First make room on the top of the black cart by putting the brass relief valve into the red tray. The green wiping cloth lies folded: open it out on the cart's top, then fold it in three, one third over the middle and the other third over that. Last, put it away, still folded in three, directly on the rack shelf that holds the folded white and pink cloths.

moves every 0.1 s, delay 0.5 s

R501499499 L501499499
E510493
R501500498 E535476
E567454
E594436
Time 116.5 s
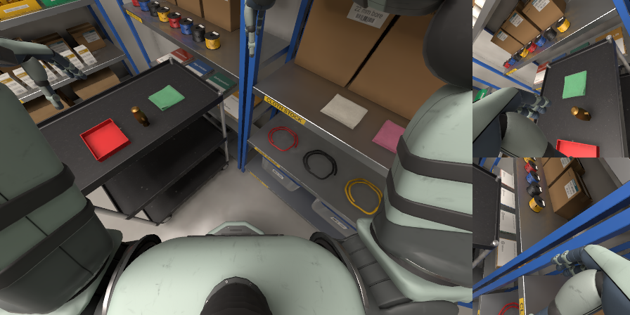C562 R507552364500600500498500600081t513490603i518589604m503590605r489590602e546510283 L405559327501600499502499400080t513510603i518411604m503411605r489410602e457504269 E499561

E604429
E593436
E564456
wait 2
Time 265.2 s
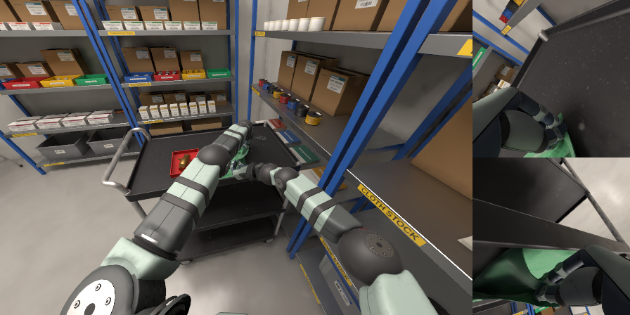C540 R500613379479510597425561477000t512534606i519542605m505541606r489538602e558580277 L512621423501600505489505401000t511462603i518460605m502462605r489461603e483562327 E532539

hold
R507497499499501504500 L501496498503500498500
R515495501498503509500 L502494499506499496500
R521495502498504513500 L502493500509498495500
R524495502498504515500 L503493502510497494500
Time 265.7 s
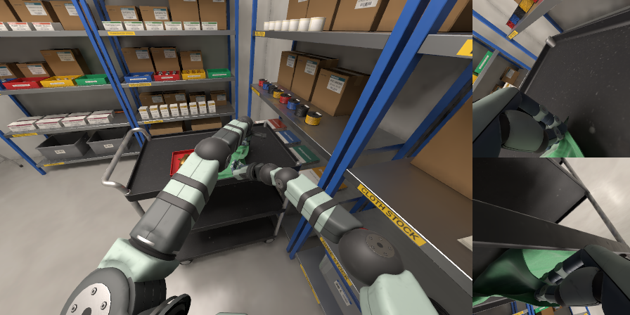C540 R500613379479510597425561477000t512534606i519542605m505541606r489538602e559580277 L512617423501600507489507401000t511462603i518460605m502462605r489461603e483560326 E532539

R525495504497504516500 L504493504510497492500
R525497505497504515500 L505494505510496491500
R524498506498505515500 L505497507510495490500
R525500507499506515500 L507498508509494488500
R524501508500506514500 L508500509508494487500
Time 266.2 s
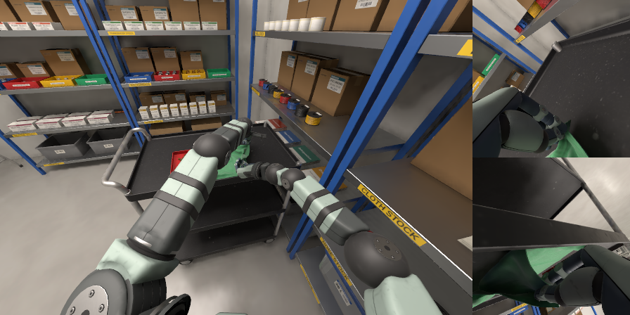C540 R507612381481510598416549479000t512534606i519542605m505541606r489538602e564584276 L513615424506598516491517402000t511462603i518460605m502462605r489461603e483554325 E532539

R522502508500505513500 L509501510508494488500
R519502506500505512500 L509502509507494490500
R515501504500504509500 L507501507505495490500
R505498500500501503500 L497496502502496490500
R494495496501498497500 L486491497499498489500
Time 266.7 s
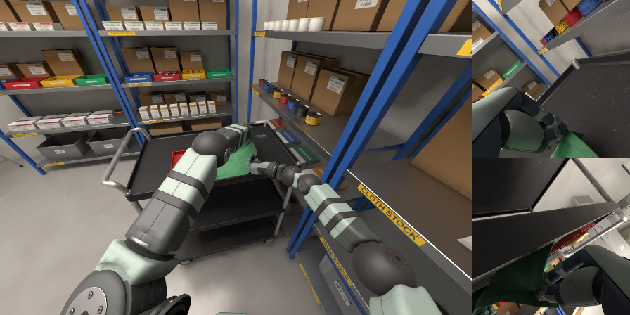C540 R520611385488510599404523486000t512534606i519542605m505541606r489538602e567590274 L516613430522591535505534406000t511462603i518460605m502462605r489461603e483556326 E532539

R487493494501496494500 L479487494497499486500
R486494493501496492500 L477488493495499484500
R485495493501495490500 L477491493495499484500
R485496494501495488500 L478494494495500485500
R485497494500495488500 L480496494495500486500
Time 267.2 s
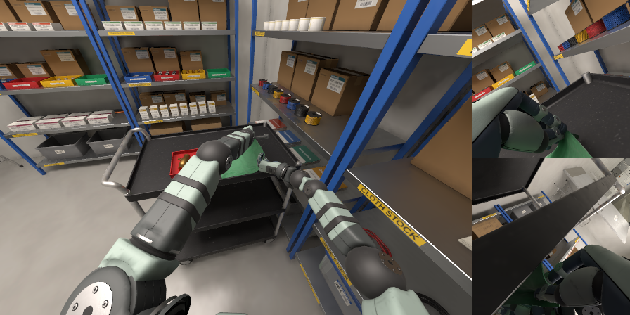C540 R526612388491509599401509491000t512534606i519542605m505541606r489538602e565592274 L518613434535583544521539410000t511462603i518460605m502462605r489461603e481559327 E532539

R487498494500496489500 L482497495496500488500
R494499496 L490497496498501493500
R498499497500499498500
L501499498500500500500
hold
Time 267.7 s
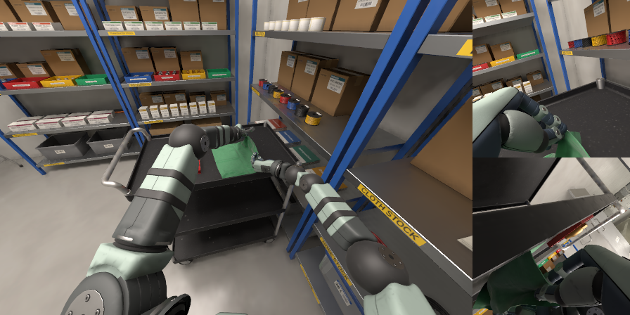C540 R519610386485509598405527483000t512534606i519542605m505541606r489538602e563586276 L507609432557573538531524408000t511462603i518460605m502462605r489461603e465550328 E532539

hold
R500499497
L499499498500499500500
R500500497501500499500 L498499497500494499500
R498500496501499497500 L497500496499489498500
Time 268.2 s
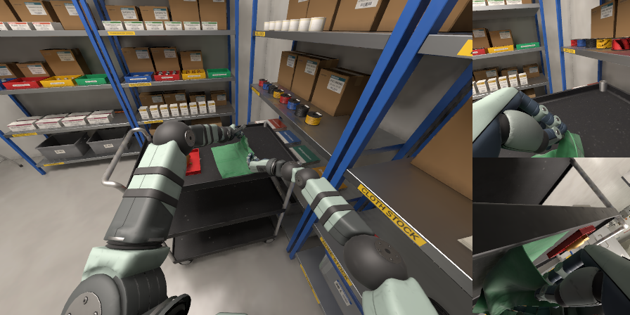C540 R516610386482511598408534480000t512534606i519542605m505541606r489538602e562584276 L504608431563569536533519407000t511462603i518460605m502462605r489461603e461550329 E532539

R497500496501499496500 L497500496499486497500
R496499496501499496500 L496501496499484497500
R496499496501499496500 L496502495499482496500
R497500496501499496500 L496502495499482496500
R498500496501499496500 L497502496498483497500
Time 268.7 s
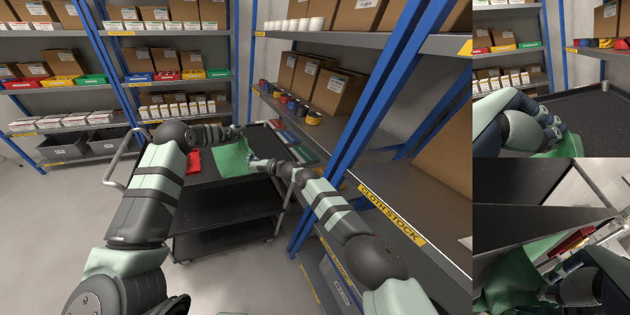C540 R516610385482510598409535480000t512534606i519542605m505541606r489538602e563584276 L503609431562568540539518409000t511462603i518460605m502462605r489461603e463548328 E532539

R497500495501499495500 L496502496498483497500
R497500495501499495500 L496502496499482497500
R497500496501499495500 L496503496499482497500
R497501496501499494500 L496505495499482496500
R495502496502498493500 L495506495499483496500
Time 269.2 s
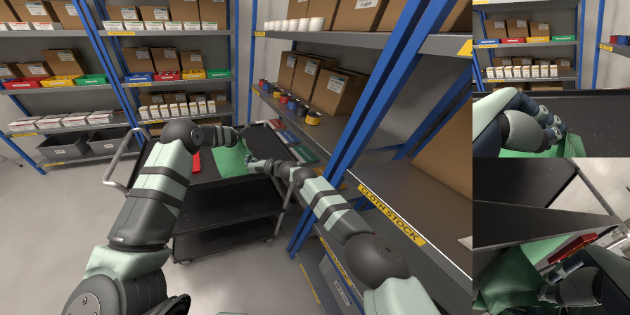C540 R514610385481510598412542479000t512534606i519542605m505541606r489538602e562583276 L501610430551565556565512425000t511462603i518460605m502462605r489461603e469549327 E532539

R495502496502498492500 L494508495499483497500
R495502496502498491500 L494509496499483497500
R495502496502498492500 L495510496499484497500
R496502496502499493500 L496509495499486497500
hold
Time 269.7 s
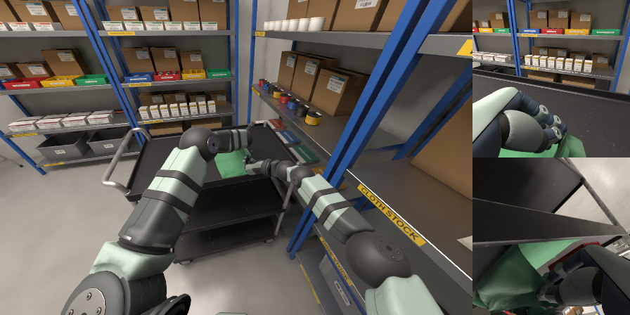C540 R512611383480510597417552478000t511534606i519542605m505541606r489538602e562581277 L498612429535564568587506450000t511462603i518460605m502462605r489461603e479555327 E532539

L499500496500497500500
R500499497
L499499497
hold
hold
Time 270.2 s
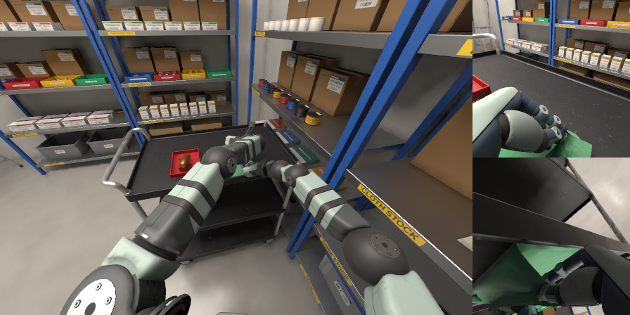C540 R509613383479510597426564477000t511534606i519542605m505541606r489538602e560579277 L495618427518564574597500476000t511462603i518460605m502462605r489461603e489570326 E532539

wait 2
Le499509501
Le499512502
Le499513501
Le500510501
Le500510501
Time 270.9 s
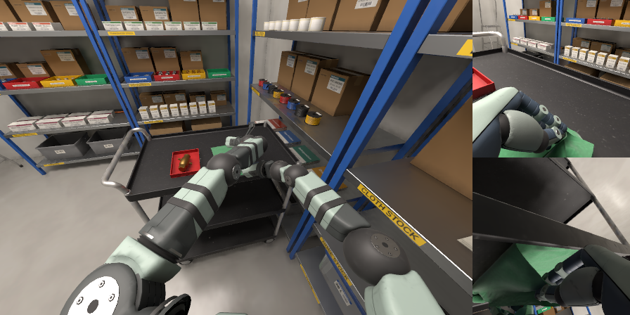C540 R509613382479510597426564477000t511534606i519542605m505541606r489538602e560579277 L495618427517565574597500477000t511462603i518460605m502462605r489461603e489571326 E532539

Le500510501
Le495509503
hold
Le488505506
hold
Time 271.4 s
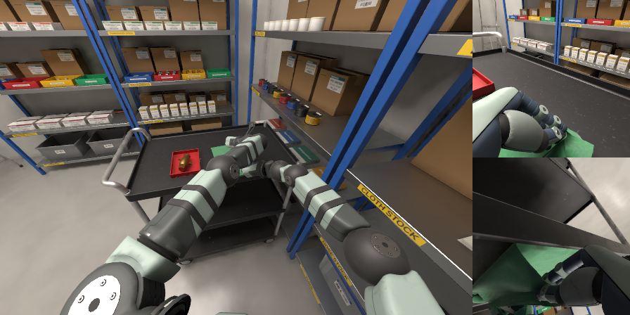C540 R509613382479510597426564477000t511534606i519542605m505541606r489538602e560579277 L494618428517565574597500477000t511462603i518460605m502462605r489461603e489573326 E532539

Le488500505
Le487501505
Le487503505
Le488506505
Le488507504
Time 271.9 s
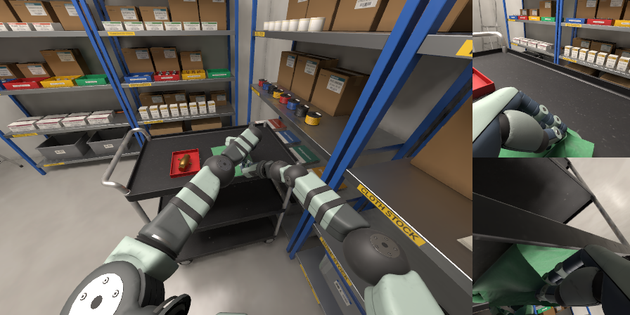C540 R509613382479510597426564477000t511534606i519542605m505541606r489538602e560579277 L494618428517565574597500477000t511462603i518460605m502462605r489461603e485574328 E532539

Le489508504
L501497497501500499500e489508504
R501498498499500501500 L502492497502499499500e496504501
R502497498499500503500 L505486498503498499500
R503496498499500504500 L508480497504498499500
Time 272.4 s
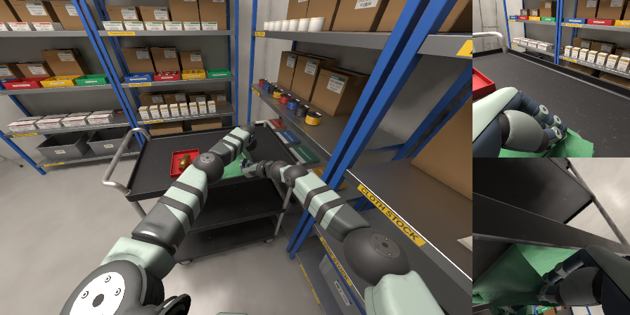C540 R509613382479510597426564477000t511534606i519542605m505541606r489538602e560579277 L494618427517565574597500477000t511462603i518460605m502462605r489461603e476575331 E532539

R505497498499500505500 L510477497505498499500
R505497499499501506500 L511477497506498499500
R505497499498501507500 L511478497506497499500
R506496499498502507500 L512479497506497499500
R506496499499502507500 L512480497506497499500
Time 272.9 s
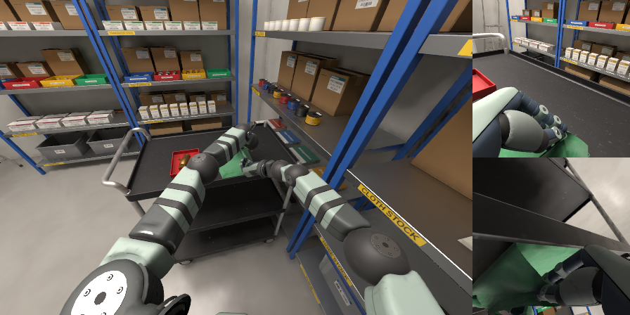C540 R510612383478511597424561477000t511534606i519542605m505541606r489538602e561579277 L496612427517562577598500479000t511462603i518460605m502462605r489461603e475575331 E532539

R506497499499502507500 L511481497505497500500
R505497499499501506500 L510486497504498500500
L505492497
hold
hold
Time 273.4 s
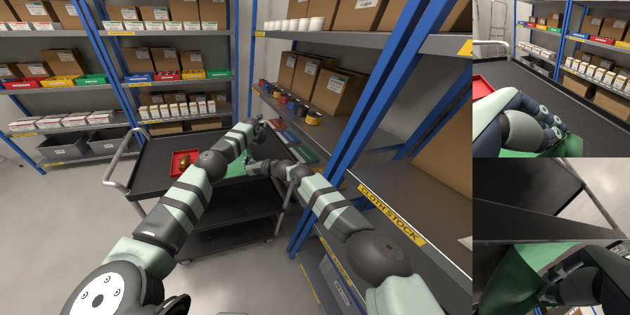C540 R513611383480511597417550477000t511534606i519542605m505541606r489538602e562581276 L503601428514553584599500484000t511462603i518460605m502462605r489461603e482572329 E532539

hold
hold
L502503497502497494500
R501500498 L504508498504495489500
R501501498 L504511498505494486500
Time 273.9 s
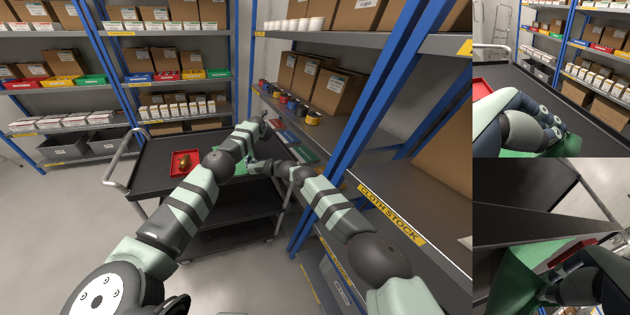C540 R514610384480511597414546477000t512534606i519542605m505541606r489538602e563582276 L505597428512550586599500486000t511462603i518460605m502462605r489461603e486570327 E532539

R501502498500501500500 L503511498505494484500
R501501497 L502510497505494483500
R500501497501500499500 L500510497505493483500
R499501497501499498500 L497509496505493484500
R498500497501499496500 L493508495504493484500
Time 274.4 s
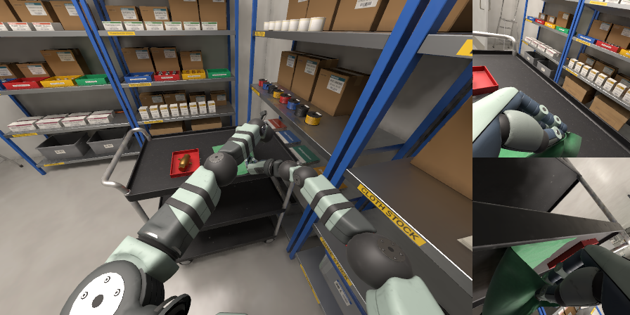C540 R514611384480511597414546477000t512534606i519542605m505541606r489538602e563582276 L507600428513544589599488492000t511462603i518460605m502462605r489461603e488572326 E532539

R496499497502499494500 L487508494504492484500
R494499496502498493500 L482508493503491484500
R493500496502498492500 L479510492503491484500
R494500496502498491500 L478512492503492485500
R494500496502499492500 L479513492502493487500
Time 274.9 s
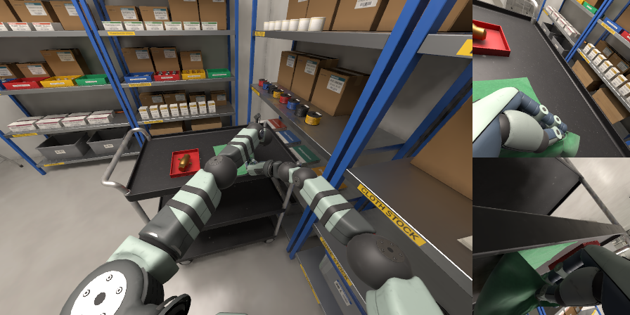C540 R514612384480511597416549477000t511534606i519542605m505541606r489538602e563582276 L506606428513532594591458502000t511462603i518460605m502462605r489461603e485575328 E532539

R495501496501500493500 L483512493502494490500
L491507495501497494500
hold
L500499498500500500500
hold
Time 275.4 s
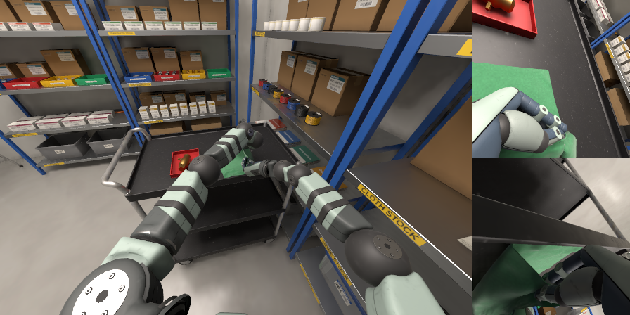C540 R510612383479510597424561477000t511534606i519542605m505541606r489538602e561579277 L496612426506524597575435512000t511462603i518460605m502462605r489461603e472579332 E532539

hold
Rt504524490 Li498511495
Rt503517493i498493497m499496497r500504501 Lt503491496i499504498m501500499r500496500
Rt502502498i499506501m499506499r500508500 Lt502506500i499492501m501488501r500491500
Rt501492499i499512500m499511499r500515500 Lt501516501i499485501m500484500r500484501
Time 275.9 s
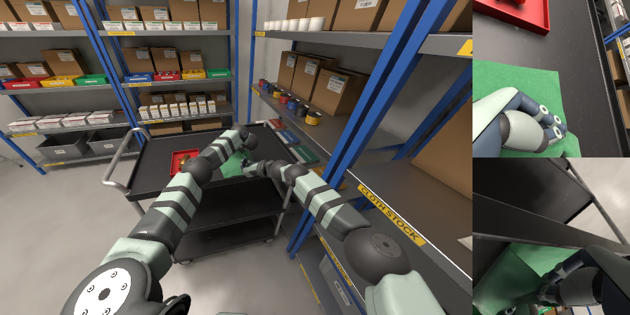C540 R510613382479511597426564477000t511534606i519542605m505541606r489538602e560579277 L493614425504523597571431513000t511462603i518460605m502462605r489461603e469581333 E532539

Rt502490499i500513500m499513499r500512500 Lt501518501i499485500m500485500r500485500
Ri500513499m499510500r500509500 Lt500513501i500488500m501489500
Ri500505499m500504500 Lm501494500r500495499
Rt500498500
Ri500498500
Lr500499500
hold
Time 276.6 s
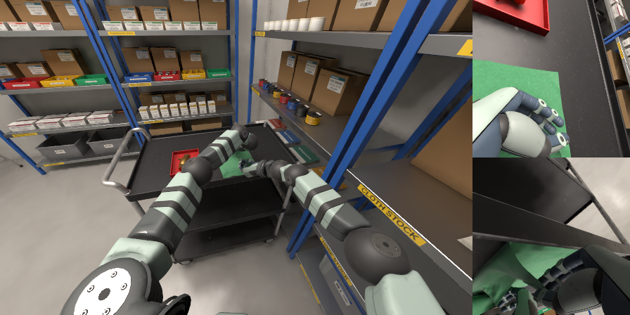C540 R510613382479511597426564477013t513527604i517552606m503552605r489552602e560579277 L493614425504523597571431513017t513476604i518446605m503446605r489445603e469581333 E532539

Rt500501500 Lt500499500
hold
hold
hold
hold
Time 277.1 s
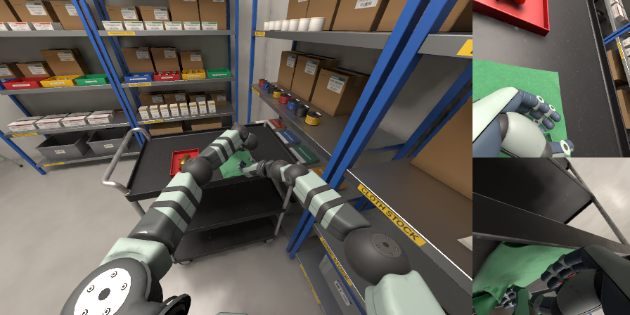C540 R510613382479511597426564477019t513524604i517554605m504555605r489555602e560579277 L493614425504523597571431513025t512480604i518442605m504442605r489442602e469581333 E532539

L501499498
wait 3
R502498490 L496498496500501503500t500501500m500499500r500499500
R503496481t500497500i500502500m500502500r500502500 L491497494499502506500
R505495476t500494500i500506500m500506500r500506500 L487497492498503511500
R503495475500500501500t500494500 L484496491497504514500
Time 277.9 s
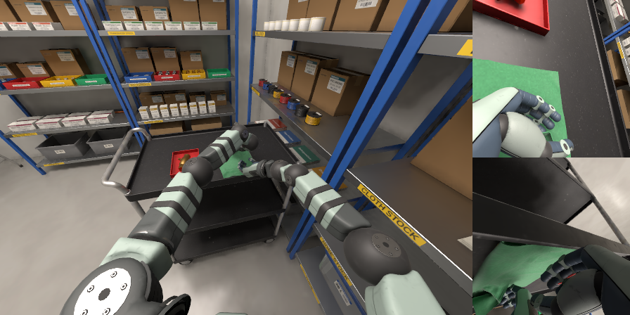C540 R510613382479511597426564477018t513524604i517554605m504555605r489555602e560579277 L493614425504523597571431513024t512479604i518442605m504442605r489442602e470581333 E532539

R500496480499500505500 L483495490496505516500
R497497487498501510500 L483493490496506516500
R494497490496502515500 L487493490496507516500
R492497489496503517500 L491493491496508516500
R491496488496503517500 L494492492496509515500e489503501
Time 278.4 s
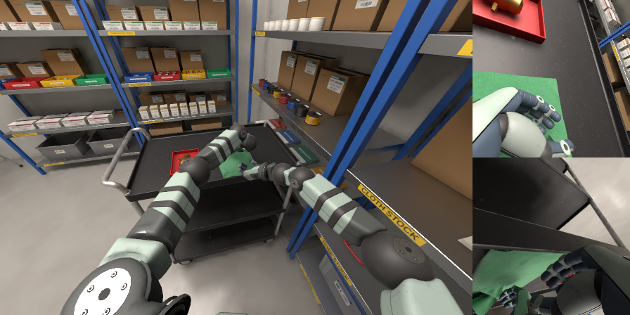C540 R511611375479510597426564478025t513521604i517558605m504558605r489559602e572579274 L489613423505525597579440512026t512480604i518442605m504441605r489441602e466581333 E532539

R492496488496503517500 L496490492496510515500e487507500
R491497488496503517500 L496491491496510515500e485517499
R492497489496503517500 L495490491496510515500e483523498
R493497490496503516500 L494490491496509515500e485522497
R493497490497502515500 L495489491497509515500e486517497
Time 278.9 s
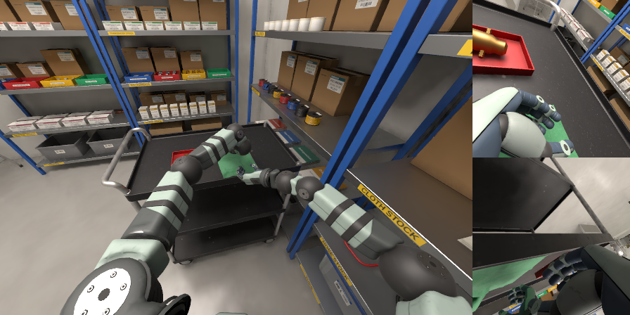C540 R508610369480511597413544477030t513518604i517560605m504561605r489561602e578587270 L483611419509535593594467503026t512480604i518442605m504441605r489441602e459581334 E532539

R494497492498502511500 L496490490497509515500e487514497
R497498494499501507500 L496490490497509515500e487510497
R498498496499500504500 L496489491496510515500e486506497
R500499498 L496489491496510516500e487505497
R500499499500500500500 L496490490496510516500e488503498
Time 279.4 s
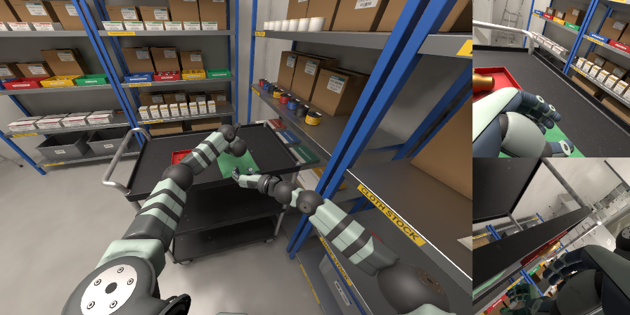C540 R504609364482513597403516480030t513518604i517560605m504561605r489561602e580596268 L481607416514544588599491489026t512480604i518442605m504441605r489441602e453589333 E532539

L496490490496509515500e489503498
L497490491497509514500e487499498
R500500498 L497491492497508512500e488498498
L498493493498506509500e492498499
L499495494499504507500e495498499
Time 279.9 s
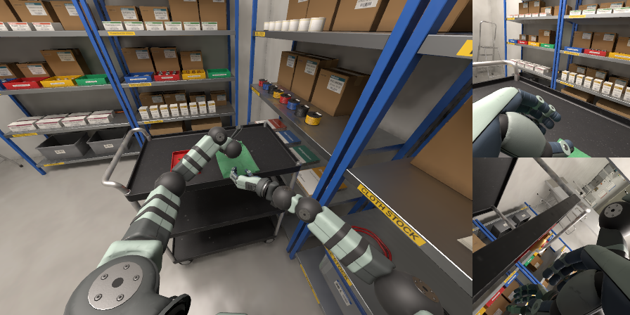C540 R503608362482514597402503481030t513518604i517560605m504561605r489561602e580600266 L478601412515556582593520469026t512480604i518442605m504441605r489441602e445595331 E532539

L500497496499502504500e497498500
Le499498500
hold
hold
hold
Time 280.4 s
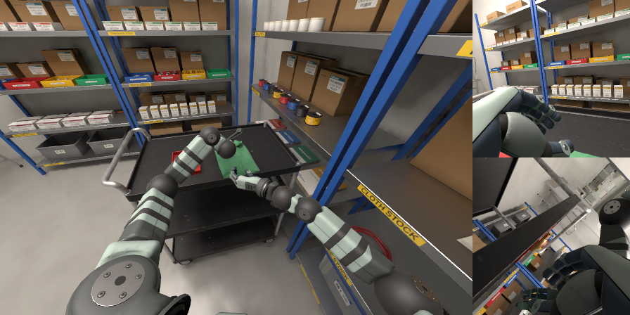C540 R503608362482514597402504481030t513518604i517560605m504561605r489561602e580600266 L476598409513563576581537455026t512480604i518442605m504441605r489441602e440596330 E532539

hold
R500499499
hold
R500499499
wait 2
L503497499501503502500
L503498500502507504500
L501499501502509505500
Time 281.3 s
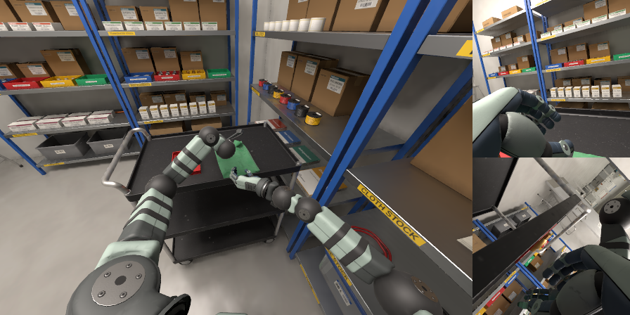C540 R503608362482514597402504481030t513518604i517560605m504561605r489561602e580600266 L476598409513564576580538454026t512480604i518442605m504441605r489441602e439596330 E532539

L501501502502510505500
L502502503503513507500
L502504504503515509500
L502504505503516509500
L503503506503516509500e481490489
L503502506503516509500e486495491
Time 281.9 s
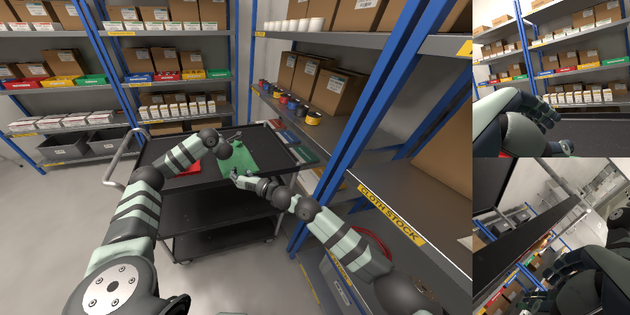C540 R503608362482514597402504481030t513518604i517560605m504561605r489561602e580600266 L477598411518563576572545446026t512480604i518442605m504441605r489441602e429583329 E532539

L503502506504517509500
L503501506504517509500
L503502506504516509500
L504503506504516508500
L503503506504516508500
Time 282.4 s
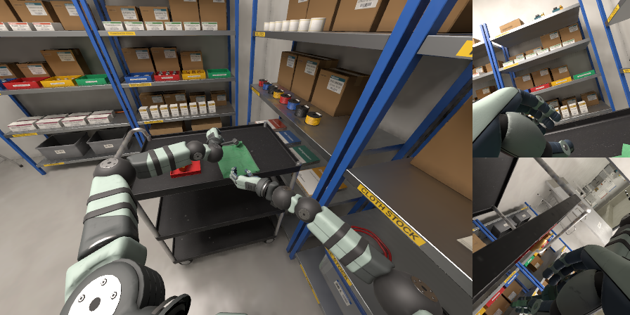C540 R503608362482514597402504481030t513518604i517560605m504561605r489561602e580600266 L479600414529563572546557432026t512480604i518442605m504441605r489441602e416574323 E532539

L503503506504516509500
L504503506504516509500
L505505507504516509500
L506506508504516509500
L506507508503516509500
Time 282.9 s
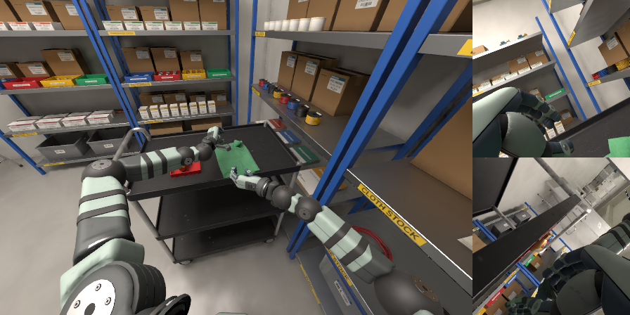C540 R503608362482514597402504481030t513518604i517560605m504561605r489561602e580600266 L481602418540564566514567427026t512480604i518442605m504441605r489441602e413573321 E532539

L507507507503516508500
L507508507504516508500
L507509507504516509500
L506508506503515509500
L506507505503514508500
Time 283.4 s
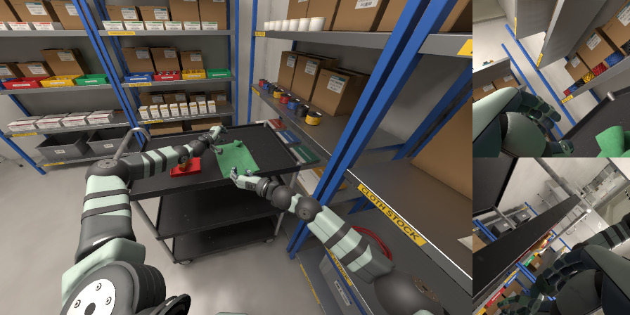C540 R503608362482514597402504481030t513518604i517560605m504561605r489561602e580600266 L483605422547567557481571432026t512480604i518442605m504441605r489441602e416573323 E532539

L505505504503512506500
L504504502502509505500
L503502501501505503500
hold
hold
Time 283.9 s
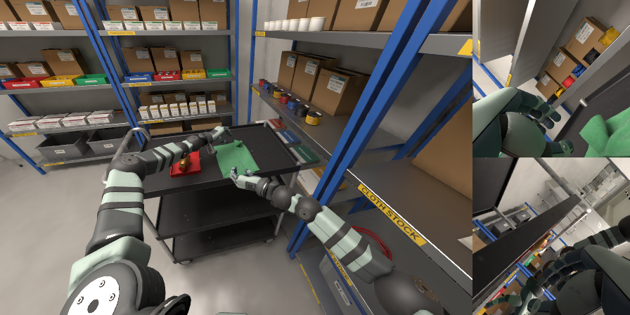C540 R503608362482514597402504481030t513518604i517560605m504561605r489561602e580600266 L487611427551572547452570446026t512480604i518442605m504441605r489441602e426575328 E532539

hold
hold
L502497495500497501500t500499500i500502500m500502500r500502500
L505497492499493501500t500495500i500505500m500505500r500505500
L508497488497488502500i500505500
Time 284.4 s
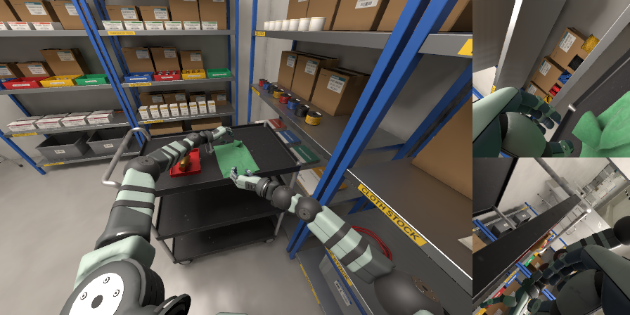C540 R503608362482514597402504481030t513518604i517560605m504561605r489561602e580600266 L488612428552573544444568452026t512480604i518442605m504441605r489441602e431578330 E532539

L510499485496484503500t500496500i500506500m500505500r500505500
L512499484496482504500t500496500i500506500m500505500r500505500e491487495
L513500485496482504500t500496500i500506500m500505500r500505500e498491498
L514501487495482503500t500496500i500506500m500505500r500505500e507491502
L516503490495482503500t500496500i500506500m500505500r500505500e516492506
L517504494496481503500t500496500i500506500m500505500r500505500
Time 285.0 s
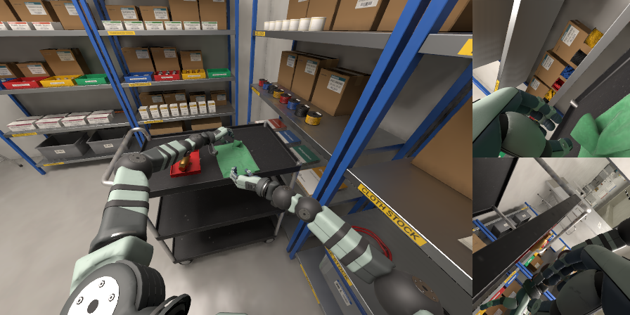C540 R503608362482514597402504481030t513518604i517560605m504561605r489561602e580600266 L490612425544576548450565443017t512476604i518446605m504445605r489445602e425571328 E532539

L519507496496481502500t500496500m500505500r500505500
L519508499495482501500t500496500m500505500r500504500
L517507501495484501500t500496500m500503500
L512506503497488501500t500495500
L506505506498493501500t501494498i499503499m500502499
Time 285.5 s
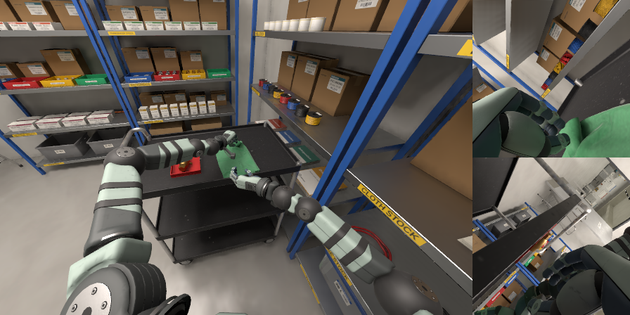C540 R503608362482514597402504481030t513518604i517560605m504561605r489561602e580600266 L497614419523582552469557424004t513470604i518455606m504453605r489453602e429567329 E532539

L500505510499497501500t501496498i499502499m500501499
L497504513t501497499i500501500
L496503514t501495498i500502499
L495501514m500501500
L494500514t501492497i499507497m500503499r500504500
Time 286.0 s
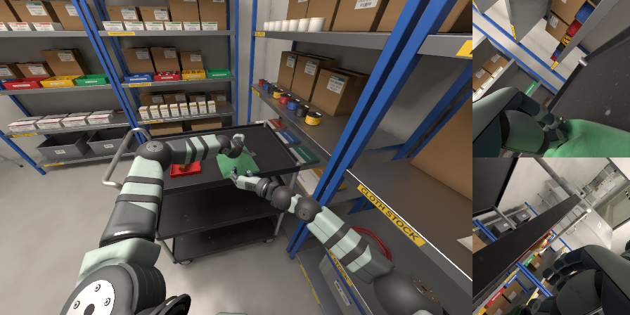C540 R502608362482514597402504481030t513518604i517560605m504561605r489561602e580600266 L504619420506586550490551414000t512467605i518458605m504458606r489457602e446567333 E532539

L494500513t502485494i499510495m500505498
L493500512t503479491i498513494m500506497
L492499512i498511495
L490499511501501500500t504481492
L488500509502502500500
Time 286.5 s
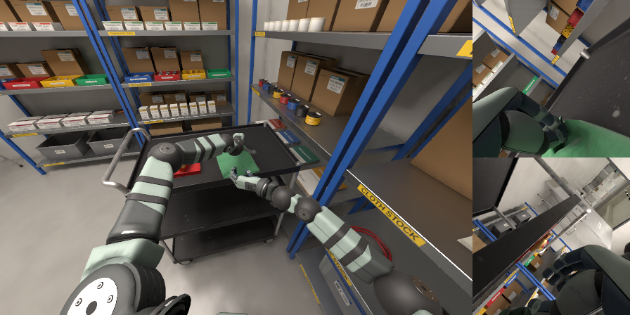C540 R502608362482514597402504481030t513518604i517560605m504561605r489561602e580600266 L502621428505587550491550414000t512466604i518460605m504459605r489458602e450569334 E532539

L486500507502503500500
L485499506502504500500
L486498504502504499500
L487496501501505499500
L488490498501509500500
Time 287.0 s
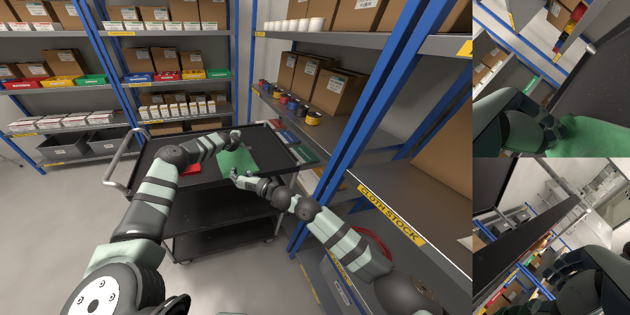C540 R502608362482514597402504481030t513518604i517560605m504561605r489561602e580600266 L498621435505586550490550414000t510462603i517464603m502460605r489461602e452571334 E532539

L488485495501512500500
L486481492500514500500
L486480491500515500500e477497495
L489483492500513500500
L493488494500509500500t504493498i499500500m502501499r500497500
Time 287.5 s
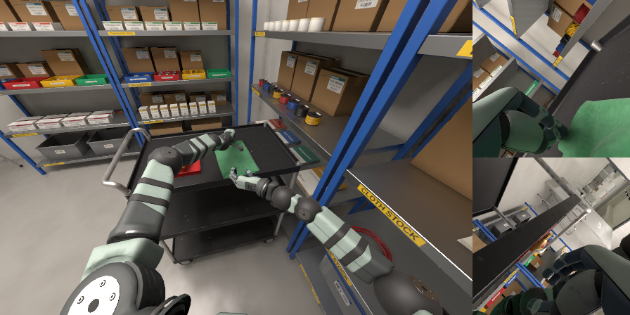C540 R503608362482514597402504481030t513518604i517560605m504561605r489561602e580600266 L491621438510585552483553417000t510462603i517464603m502460605r489461602e445571333 E532539

L497493496500505500500
R501499499 Lt504490496i500503498m502503498
Lt504492497i500503499m501504498
Lt503500499i501499500m500502499
Lt502500500i501498501
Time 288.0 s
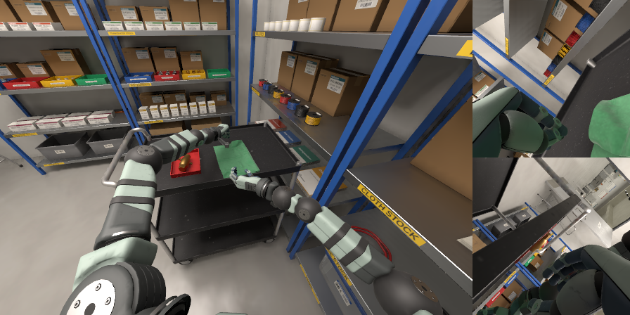C540 R503608362482514597402504481030t513518604i517560605m504561605r489561602e580600266 L485612435523585548464553423000t510462603i517464603m502460605r489461602e434568331 E532539

hold
L500499499t502499500
hold
hold
Li500499500
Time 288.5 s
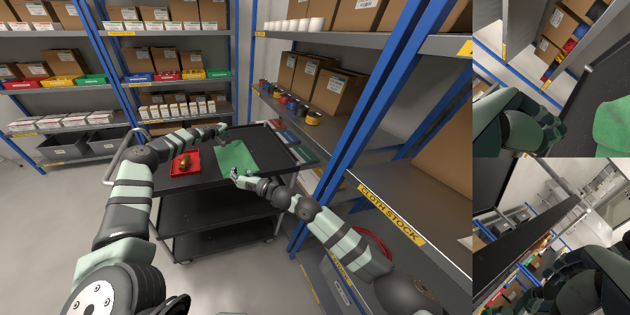C540 R503608362482514597402504481030t513518604i517560605m504561605r489561602e580600266 L484611435524585547462553424000t510463603i518462604m503457606r489458602e433568330 E532539

Lm500501499
hold
Lt501499499m500501500
L500498495499501501500t501501499i501496501m500499500r500498500
L500497489498504502500t501508500i502490502m500493500r500492500
L499496482496508504500t501515501i502481503m499487501r500489500
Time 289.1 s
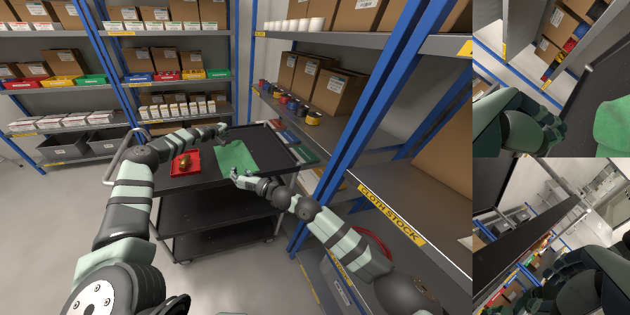C540 R503608362482514597402504481030t513518604i517560605m504561605r489561602e580600266 L484611435524585547462553424000t510464603i518461604m503457605r489458602e434568330 E532539

L499496474494512506500t501516501i501483502m500486500r500486500
L499495469493514507500t500510501i500489500r500491500
L498496466493515507500t501504500i499492498r500494500
L498496466492516507500i499495499
L499496466492516508500t501500500i499497499
L500497466492516508500
